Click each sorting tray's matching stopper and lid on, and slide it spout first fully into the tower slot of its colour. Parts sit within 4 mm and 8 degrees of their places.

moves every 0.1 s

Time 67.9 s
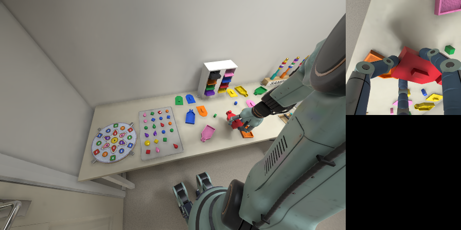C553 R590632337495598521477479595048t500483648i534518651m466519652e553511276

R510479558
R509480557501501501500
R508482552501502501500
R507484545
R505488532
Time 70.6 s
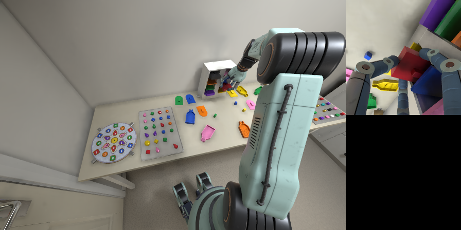C553 R590620398495598520482480596048t500483648i534518651m466519652e564532309

Rt500510498i505503500m495503500
R500500500i508504500m492504500
Ri508505500m492505500
Ri504502500m496502500
Ri499499500m501499500
Ri497498500m503498500
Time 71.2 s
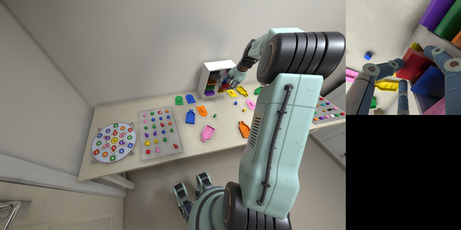C553 R590620398495598520481480596052t500492646i541522651m459523652e564532309

Ri496498500m504498500
Ri500501499m500501499
Ri503503498m496503498
Rm496503498
Ri503503498m496503498
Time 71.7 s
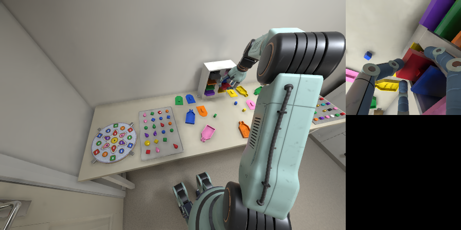C553 R590620398495598520481480596053t500492646i541523650m459524650e564532309

Ri501501498m498501498
Rm500500498
Rt500508497i499499499
Rt500505498i498499499m502499499
Rt500502499i497499499m503499499
Ri498499499m502499499
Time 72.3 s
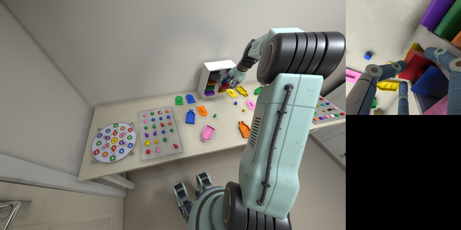C553 R590620398495598520481480596048t500497644i540523647m460523647e564532309

hold
hold
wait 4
R500502502505500501500
R499503504509500502500
R499503504511500503500
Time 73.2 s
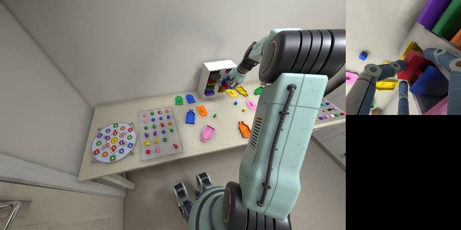C553 R590621400493596528482471594047t500496645i539523647m461523647e563530308

R500502503511500502500
R500502502507500501500
R500500501
R501500497
R502500491
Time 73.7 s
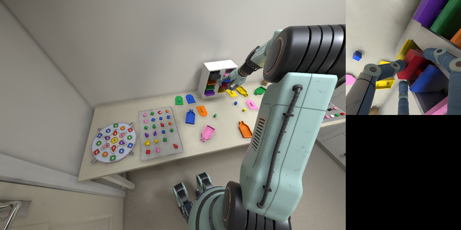C553 R590622399491593536482463591047t500495645i539523647m461523647e563528305

R504500484
R505500479
R504500481
R502500488
R502500494
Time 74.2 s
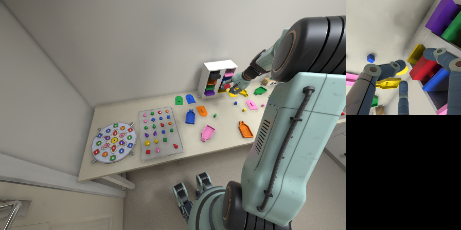C553 R591622391491593536482463591047t500496645i539523647m461523647e562524300

R501501498
hold
hold
R498501498499497499500t500487502i488493500m512493500
R495502495499492497500t500473502
R490503491498485494500
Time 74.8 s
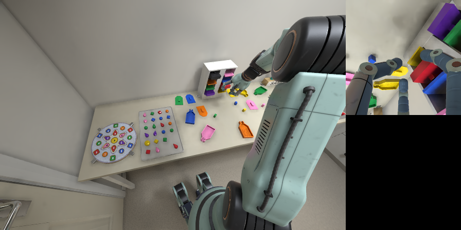C553 R591622390491593535476464590044t500484646i531518647m468519647e562523300

R486505488497479491500t500485500
R482507484496472489500
R480508481496468489500
R479508480495466489500
R480508481495467490500
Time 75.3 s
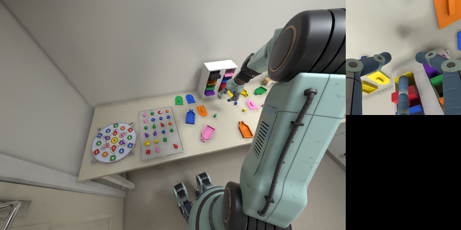C553 R581626381494597524428479566047t500469647i527516647m473516647e557521297

R482507483495470492500
R484506485495474493500
R489504489497481495500
R493503494498489498500
R497501498499495499500
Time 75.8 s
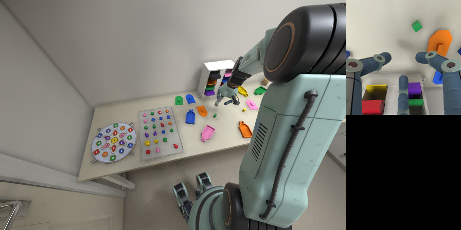C553 R574629374496599515406492532047t500469647i527516647m473516647e554520295

hold
hold
hold
B500498500
B499494500
R501501500 B498488500
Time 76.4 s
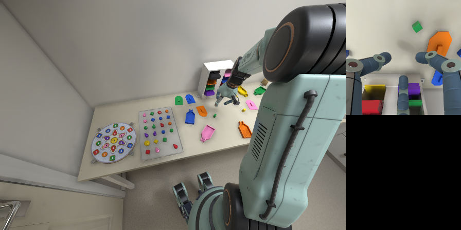C553 R574629374497599515405492531047t500469647i527516647m473516647e554520295

B497483500
B496478500
R500500500 B496474499
B496471499
B495469500
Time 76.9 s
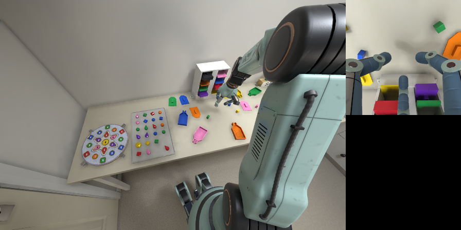C553 R574629374497599515405492531047t500469647i527516647m473516647e554520295

B494467500
B494465500
B494463499
B494463499
B494463500
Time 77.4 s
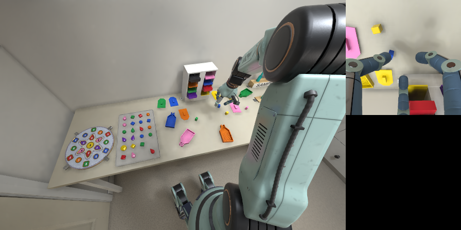C553 R574629373497599515405492531047t500469647i527516647m473516647e553520295

B494464500
B495466500
B495468499
B495471499
B496474500
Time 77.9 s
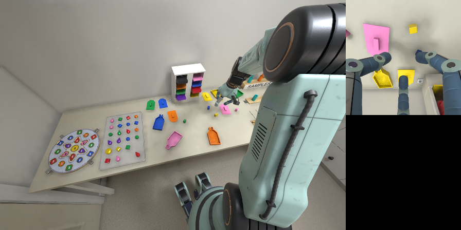C553 R574629373497599515405492531047t500469647i527516647m473516647e554520295

B497479500
B497483500
B498487500
B499492500
hold
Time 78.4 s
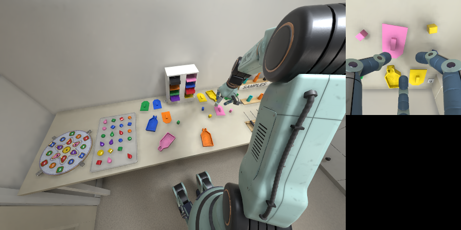C553 R574629374496599515405492531047t500469647i527516647m473516647e553520295

hold
hold
hold
hold
R498501498499497499500
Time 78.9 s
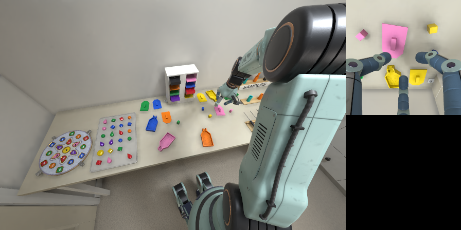C553 R574629374497599515405492531047t500469647i527516647m473516647e554520295

R495503496499492499500
R491505492498486498500
R488507488496479496500
R484510485494472496500
R482512483494469496500
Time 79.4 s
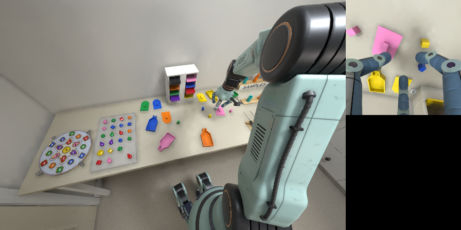C553 R569632368498600508400498500047t500469647i527516647m473516647e552520295

R483512484494471497500
R486511487495476498500
R491511491497484499500
R495509495498492499500
R498505498499497500500
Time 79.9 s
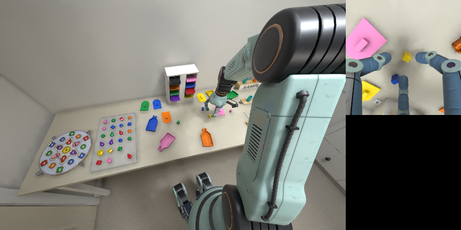C553 R562638362500600500407500463047t500469647i527516647m473516647e549520297

hold
hold
R501500500500500500500
hold
Rt500506500i494497500m506497500
R499503500t500512500i489494500m511494500
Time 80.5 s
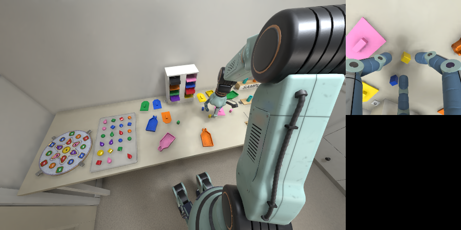C553 R562639362500600500408500462041t500472647i525514647m475515647e549521297

R499507501t500512500i489493500m511494500
R499512501t500512500i489494500m511493500
R500514500t500503499i495497498m505497498
R500512500t500504500i496498499m504497499
R500509500t500503499i496497498m504498498
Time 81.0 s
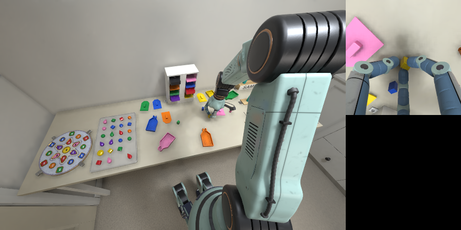C553 R562645362500600500408500462015t500484646i513508646m486508646e550523300

Rt500506498i493495497m507496497
Rt500508496i489494494m511494494
hold
Rm510496495
hold
hold
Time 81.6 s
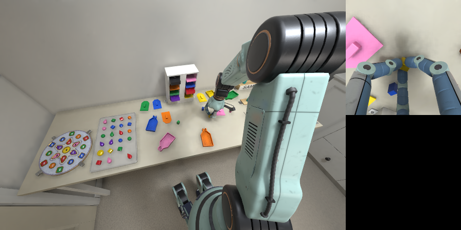C553 R562646362500600500408500462009t500489644i512505645m488505645e550523301

R500494500t500503499
R501486502
R504476508
R508470516500501500500
R515474531500502501500
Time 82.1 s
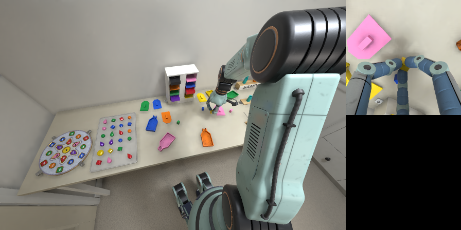C553 R564636366500600500407500462009t500489645i512505645m488505645e550521298

R521484544499503501500
R524496550499504501500
R525504551500504501500
R523509546i490497496
R519513539501501501500
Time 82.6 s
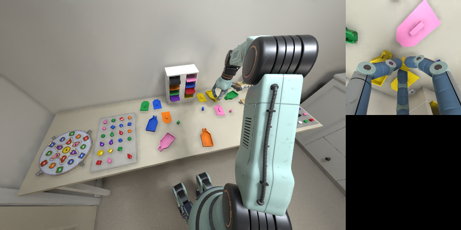C553 R576634390498600498405498468009t500489645i512505645m488505645e558536315

R513513527
R508509516t500504498
R503504507i490497495
hold
hold
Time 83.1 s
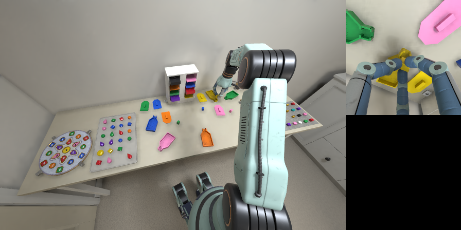C553 R580638399497600499405497468009t500489644i512505646m488505645e561545321

hold
R499504500498501499500
R499508501497502499500
R499511501498502499500
R500511500499501500500
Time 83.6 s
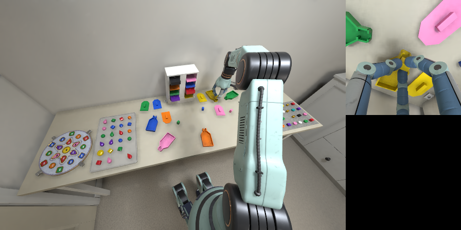C553 R580641399498600497404497471009t500489644i512504645m488505645e561547323

R500510499
R500508500
Rm510497495
hold
R500500500
hold
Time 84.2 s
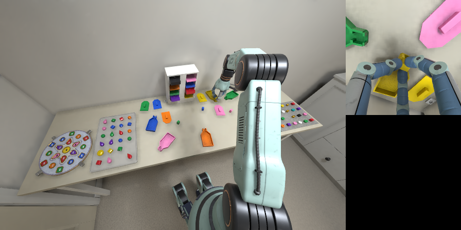C553 R580644399498600496404497471009t500489644i512504645m488505645e561549324

Rt500503499i492498497m508498497
Rt500501500i497499499m503499499
Rt500499500i501501500m499501500
Rt500497500i503502500m497501500
Rt500495500i504502500m496502500
R500495500
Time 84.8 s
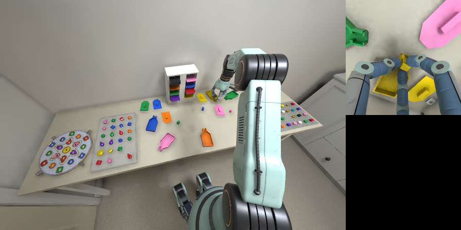C553 R580644399498600496404497471016t500485645i515506646m484507646e561549324

R499491500t500496500i503502500m499502500
R498490499502500499500t500497501i502503500m499502500
R497492499504500498500t500497501
R498495499t500497502m499502501
Rt500498501i501501501
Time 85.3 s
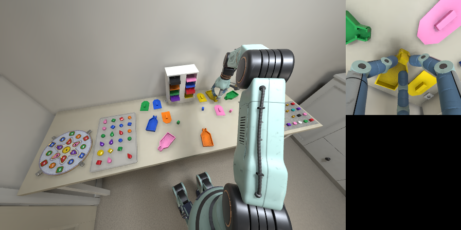C553 R579640399500600500404500471024t500480647i518509646m483510646e560544321

Rm499501501
Rt500499500
Rt500505500i495498500m504498500
hold
R499500500t500505500i495498500m505497500
Rt500505500i495497500m505497500
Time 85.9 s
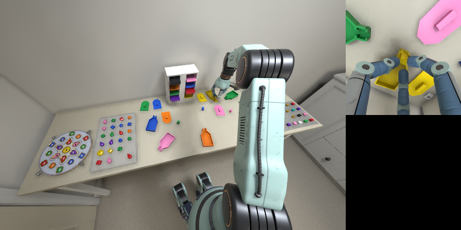C553 R579640399500600500404500471015t500485647i514508647m486508647e560544321

Rt500505500i495497500m504497500
Rt500505500i495497500m505497500
R500501500t500505500i495497500m505497500
R500504500t500505500i495497500m505497500
R500507500t500505500i495497500m505497500
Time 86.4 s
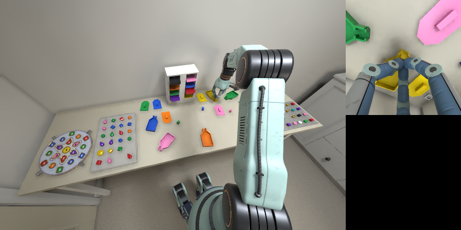C553 R579641399500600500404500471001t500492647i507504647m492504647e560545321

R500509500t500503498i495497497m505497497
R500513500t500505497i493496496m506497496
R500517501m507497497
R500518501t500513494i485492492m515492492
R500518500t500520489i477488484m523488484
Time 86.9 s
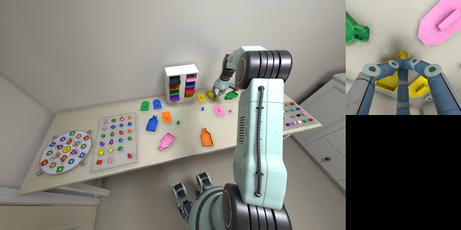C553 R579642400500600501404500471000t500492647i505502646m494503646e560545323

R500517500t500524486i473486480m527485480
R500513500499500500500
R499507500m526486480
R499502500
R499497500
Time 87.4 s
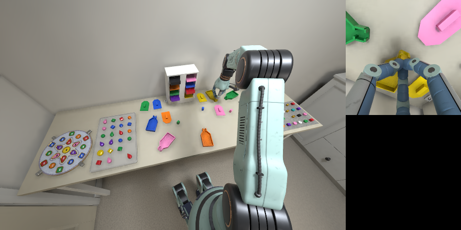C553 R579642399500600500404500470000t500493647i505502646m495502646e560545321

R499496500t500522486
hold
Rt500522486i474485479m526485479
hold
Rt500521486
R499496500500499500500t500511491i484491487m516491487
R496492501499497500500t500491498i505503497m495503497
